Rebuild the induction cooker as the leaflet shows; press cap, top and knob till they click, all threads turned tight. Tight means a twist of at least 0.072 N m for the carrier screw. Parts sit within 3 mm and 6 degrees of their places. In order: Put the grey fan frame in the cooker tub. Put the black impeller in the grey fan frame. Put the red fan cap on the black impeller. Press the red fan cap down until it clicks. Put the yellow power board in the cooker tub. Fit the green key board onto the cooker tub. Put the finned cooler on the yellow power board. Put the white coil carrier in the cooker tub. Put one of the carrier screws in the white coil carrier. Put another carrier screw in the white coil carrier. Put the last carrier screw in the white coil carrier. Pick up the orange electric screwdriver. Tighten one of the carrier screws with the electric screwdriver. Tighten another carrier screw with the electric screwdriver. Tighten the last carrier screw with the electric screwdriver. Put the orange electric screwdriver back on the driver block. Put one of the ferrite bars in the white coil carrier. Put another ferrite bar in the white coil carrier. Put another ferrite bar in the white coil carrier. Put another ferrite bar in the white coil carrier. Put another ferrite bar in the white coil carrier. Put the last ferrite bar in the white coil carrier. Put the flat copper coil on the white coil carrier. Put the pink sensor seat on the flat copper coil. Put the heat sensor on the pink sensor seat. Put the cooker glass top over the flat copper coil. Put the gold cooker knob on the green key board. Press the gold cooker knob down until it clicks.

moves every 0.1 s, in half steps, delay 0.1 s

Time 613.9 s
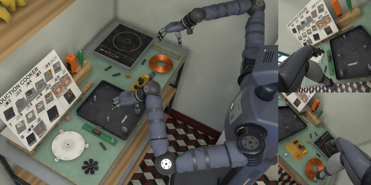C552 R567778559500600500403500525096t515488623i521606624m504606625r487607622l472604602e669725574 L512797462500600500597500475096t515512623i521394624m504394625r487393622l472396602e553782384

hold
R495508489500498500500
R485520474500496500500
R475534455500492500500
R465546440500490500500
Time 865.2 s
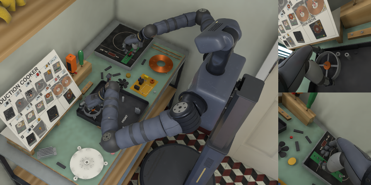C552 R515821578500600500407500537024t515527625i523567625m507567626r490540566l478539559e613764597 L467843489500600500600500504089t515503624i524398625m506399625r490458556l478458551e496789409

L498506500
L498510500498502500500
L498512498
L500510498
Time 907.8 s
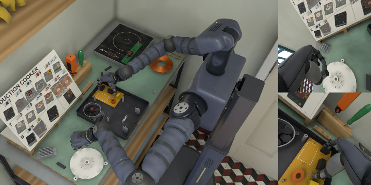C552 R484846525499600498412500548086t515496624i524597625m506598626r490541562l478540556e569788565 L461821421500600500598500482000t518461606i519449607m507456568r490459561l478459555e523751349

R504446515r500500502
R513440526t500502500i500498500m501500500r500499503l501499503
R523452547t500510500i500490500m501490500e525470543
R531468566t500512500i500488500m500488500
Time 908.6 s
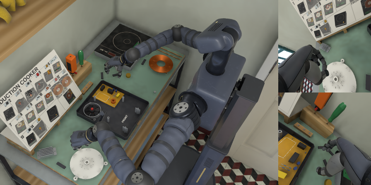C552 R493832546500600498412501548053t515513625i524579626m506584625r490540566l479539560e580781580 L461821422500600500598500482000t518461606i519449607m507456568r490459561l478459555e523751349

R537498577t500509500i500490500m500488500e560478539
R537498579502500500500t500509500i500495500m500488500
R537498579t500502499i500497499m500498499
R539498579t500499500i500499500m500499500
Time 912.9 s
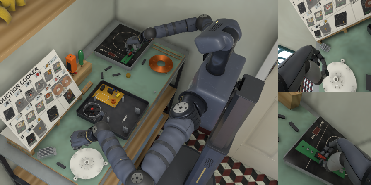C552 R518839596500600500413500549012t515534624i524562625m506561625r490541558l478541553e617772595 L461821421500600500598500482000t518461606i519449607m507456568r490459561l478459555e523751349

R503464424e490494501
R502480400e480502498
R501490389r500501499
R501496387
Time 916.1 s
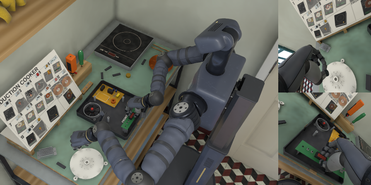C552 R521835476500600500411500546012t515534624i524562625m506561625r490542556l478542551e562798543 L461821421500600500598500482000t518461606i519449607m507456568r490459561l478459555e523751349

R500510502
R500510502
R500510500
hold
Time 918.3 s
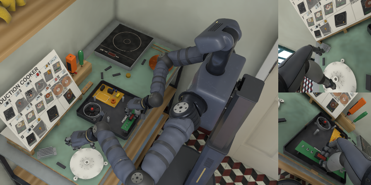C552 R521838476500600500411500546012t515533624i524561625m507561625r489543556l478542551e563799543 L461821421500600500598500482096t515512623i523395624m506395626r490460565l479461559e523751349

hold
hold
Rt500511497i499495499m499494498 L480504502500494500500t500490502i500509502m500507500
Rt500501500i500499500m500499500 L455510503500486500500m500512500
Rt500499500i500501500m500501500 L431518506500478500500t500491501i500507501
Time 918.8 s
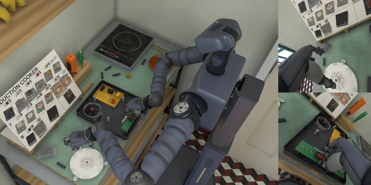C552 R521838476500600500411500546013t515533624i523562625m507561625r489543556l478542551e563799543 L458821421500600500599500485093t516507624i523400625m506398625r490460566l478461560e522751349

Rt500498500i500503500m500503500 L413522506500474500500i500503500
Rt500497500i500504500m500504500 L405524507500470500500t499500500i500501500m500500499
Rm500503500 L403524507500468502500t500494501i500502500m500504500r500500499l500499499
Ri500500499m500503500 L403524507498468502500t500499500m500501500r500499500l501500500
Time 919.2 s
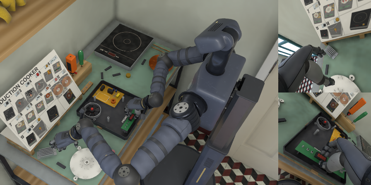C552 R521838476500600500411500546018t515530625i524564625m507563625r489543556l478542551e563799543 L442826422501600500600499502082t515502624i523404626m506405625r490460566l478461560e512759358

R500496500i500498500 L403524507498470502500t500495500i500501500m500502500
R500476504m501502500 L413526506500474502500t500490500i500503500m500504500r500499498l500500498e456524567
R499452510t500498500i500500501m500501500r500499502l500499502 L429528506500478502500t500502499i501500499m500498500r500500501l500499500e465522562
R500438530i500501500r501497504l500499503 L455530503500486502500m500497500r500501501l500500501e477520546
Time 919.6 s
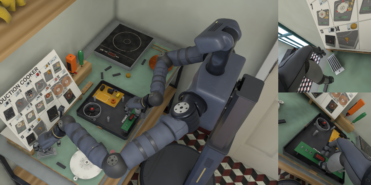C552 R521835477500600500411500546021t515529625i524564625m507567625r489543556l478542551e563799543 L420832424501600500597499525070t515493625i523407626m506409625r490459565l479461558e501766372

R500436554500498500500i500502500m499500500r501497505l501498506 L480532502500492502500
R496454584r500499506l501499504 L494520499t500503500i500499500
R494476602500498500500l500500503
R495488610500496500500r500501503l500500502
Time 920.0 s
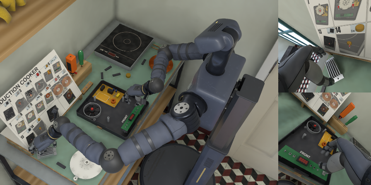C552 R520824487500600500411500545024t515527625i524566625m506567625r490540562l478540556e564794552 L416837424501600500595499530079t515500624i524406625m506406625r490460566l479461560e498770379

R495490612r500500502e560468594
R495490610500498500500r500500502e564464588
R493490610500498500500l501500501e571466579
R493490610500496500500e574466569
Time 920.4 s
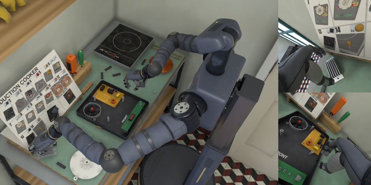C552 R519822514500600500410500543024t515527625i524566625m506567625r490540566l478540558e576788572 L416837424500600500595500530080t515501624i524406625m506406625r490460566l479461560e498770379

R495492610e577464563
R495492610500498500500l500499501
R493490610500498500500
R493492610500496500500
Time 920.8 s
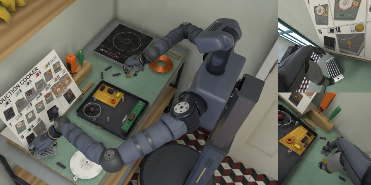C552 R517820538500600500409500541024t515527625i524566625m506567625r490540566l479539559e592780586 L416837424500600500595500530080t515501624i524406625m506406625r490460566l479461560e498769379

R495492612
R495490612500498500500
R495490610500498502500e550468520
R494494602500496502500e544470517
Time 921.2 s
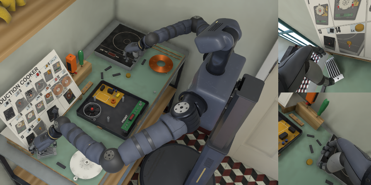C552 R516818561501600500408501539024t515527625i524566625m506567625r490540566l479539560e607774593 L416837424500600500595500530080t515501624i524406625m506406625r490460566l479461560e498769379

R495500592
R497516562
R499528530
R499522508502500500500
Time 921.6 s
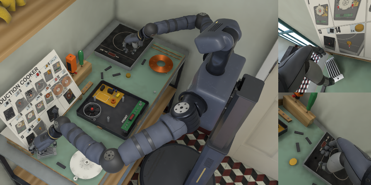C552 R515819578500600499407500537024t515527625i524566625m506567625r490540566l479539560e614770596 L416837424500600500595500530080t515501624i524406625m506406625r490460566l479461560e498770379

R500508500
hold
hold
L500510500
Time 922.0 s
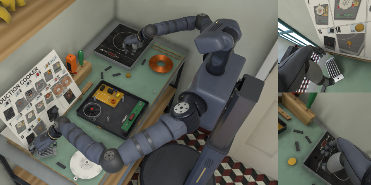C552 R514821578500600500407500537024t515527625i524566625m506567625r490540566l479539560e614771595 L416837424500600500595500530080t515501624i524406625m506406625r490460566l479461560e498770379

L500520500
L500526500
R500500500 L500526502
L500526502500498500500
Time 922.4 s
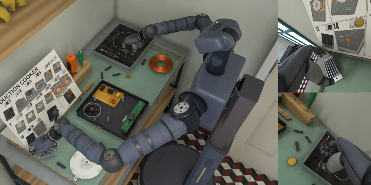C552 R514821578500600500407500537024t515527625i524566625m506567625r490540566l479539560e614771595 L416841424500600500595500531080t515501624i524406625m506406625r490460566l479461560e498771379

L500526500
L500524500
L500520500
L502512502
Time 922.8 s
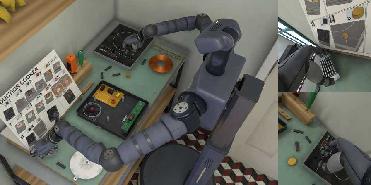C552 R514821578500600500407500537024t515527625i524566625m506567625r490540566l479539560e614771595 L415847424500600500595500531080t515501624i524406625m506406625r490460566l479461560e498774381

hold
L500500500
Lt500495500i500505500m500504500
Li500506500m500505500
Lt500495500i500506500m500505500
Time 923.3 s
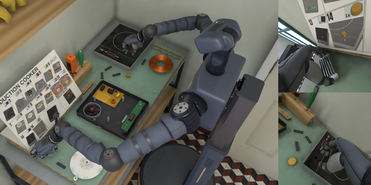C552 R514821578500600500407500537024t515527625i524566625m506567625r490540566l479539560e614771595 L415848424500600500595500531075t515498624i524409625m506408625r490460566l479461560e498774382

Lt500495500i500506500m500505500
Lt500495500i500506500m500505500
Lt500495500i500506500m500505500
Lt499500500i500501500m500505500
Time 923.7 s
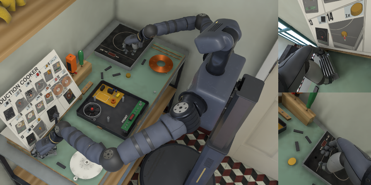C552 R514821578500600500407500537024t515527625i524566625m506567625r490540566l479539560e614771595 L415848424500600500595500531063t515493624i524415625m506414625r490460566l479461560e498774382

Lt500497500i500502500m500501500
Lt500489500i499505500m500503500r500499498l500500498
Lt501482499i499508500m500506499r500500497
Lt501480499i499509500m500508499r500500497l501500497
Li499510500m500509499r500500497
Li499511499r500500497l501499497
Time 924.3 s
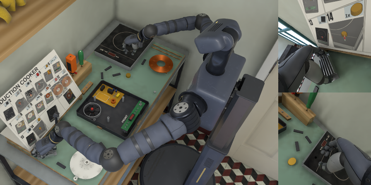C552 R514821578500600500407500537024t515527625i524566625m506567625r490540566l479539560e614771595 L415848424500600500595500531061t515492624i524416625m506415625r490460563l479461557e498774382

Lr500500497
Lr500500497l500500498
L500496500r500500497l500500498
L500478500
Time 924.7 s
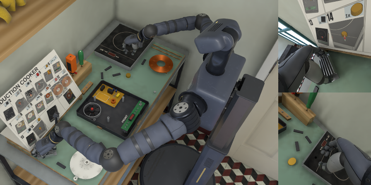C552 R514821578500600500407500537024t515527625i524566625m506567625r490540566l479539560e614771595 L415848424500600500595500531061t515492625i524416625m506416625r491460560l479460554e498774382

L502454502r500499498l500499498
L509432511500502502500
L518426522500506502500e498468484
L535446548500512500500r499499499l500499499
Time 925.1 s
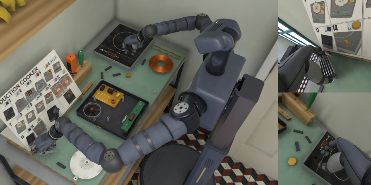C552 R514821578500600500407500537024t515527625i524566625m506567625r490540566l479539560e614771595 L416837426499600500595501530061t515492625i524416625m506416625r491459557l479460552e498771379

L550474572500518498500
L560494586500522498500
L562498588500524500500r500499499
L562500586500524500500
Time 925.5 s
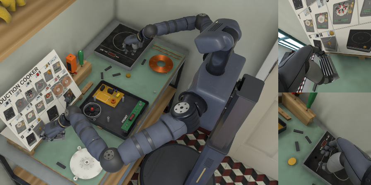C552 R514821578500600500407500537024t515527625i524566625m506567625r490540566l479539560e614771595 L426832438500600500598500519061t515492625i524416625m506416625r490459557l478459551e498769379

L562500586500522498500e489506527
L562500586500522498500e486506533
L562498588500522500500e488510535
L562500588500524500500e487514539
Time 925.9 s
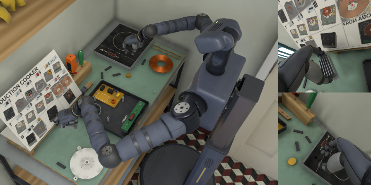C552 R514821578500600500407500537024t515527625i524566625m506567625r490540566l479539560e614771595 L440832459500600500600500500061t515492625i524416625m506416625r490458556l478459551e496771384

L562500586500524498500e487512543
L560498586500522498500
L562498586500522500500
L562500586500522500500
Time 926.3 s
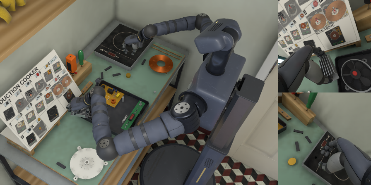C552 R514821578500600500407500537024t515527625i524566625m506567625r490540566l479539560e614771595 L453832478500600500599500484061t515492625i524416625m506416625r490458556l478459551e493774393

L562500586500524500500e491512557
L562500586502524500500e493510562
L562498586502522500500e495510564
L562500586500522498500e498512568
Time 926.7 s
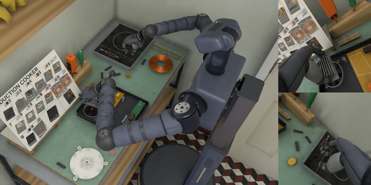C552 R514821578500600500407500537024t515527625i524566625m506567625r490540566l479539560e614771595 L467832497500600500594500467061t515492625i524416625m506416625r490458556l478459551e491777405

L559502583500522498500e500510566
L547516566500518500500
L531530544502512500500
L518538522502506500500
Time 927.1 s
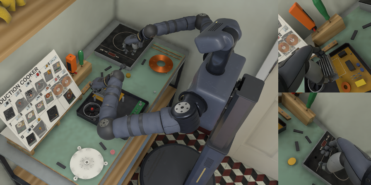C552 R515822578500600500407500537024t515527625i524566625m506567625r490540566l479539560e614771595 L478835512500600499589499454061t515492625i524416625m506416625r490458556l478459551e492780419

L507536507
L504522500
L500506500500500500500
L500500500
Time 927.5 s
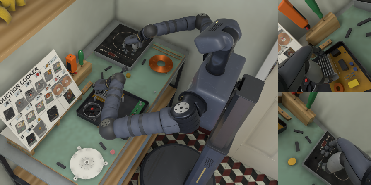C552 R514821578500600500407500537024t515527625i524566625m506567625r490540566l479539560e614771595 L479841514500600500588500452061t515492625i524416625m506416625r490458556l478459551e493784422

hold
hold
L496500502496498500500
L494500503492496499500
Lt502481498m499508498r500499500
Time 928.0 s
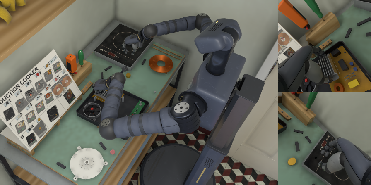C552 R514821578500600500407500537024t515527625i524566625m506567625r490540566l479539560e614771595 L479841514501600499588499453061t515492625i524416625m506416625r490458556l478459551e493784422

hold
hold
hold
L498500500498500500500
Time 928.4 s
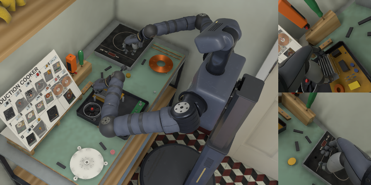C552 R514822578500600500407500537024t515527625i524566625m506567625r490540566l479539560e614771595 L478841515501600496589497454061t516492624i523416625m506416625r490457556l478459551e493783424

L496504500
L498506500498500498500
L500510498
L500510500
